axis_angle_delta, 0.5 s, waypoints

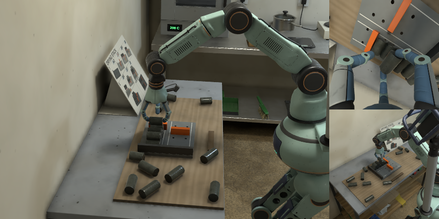R 568 29 119, 0 -16 -99, 0 99 -16, 57, tips 0 -34 145, 34 17 146, -33 17 146. Base. Camera 374 1714 993, 9 -89 -44, -99 -10 2

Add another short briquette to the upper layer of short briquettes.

position: 0.0 0.4 -3.1; rotation: 0.48 -0.42 -0.77 0.7; gripper: 4.2; thumb: 0.0 -0.2 0.0; index: -0.5 0.0 -0.1; middle: 0.5 0.0 -0.1
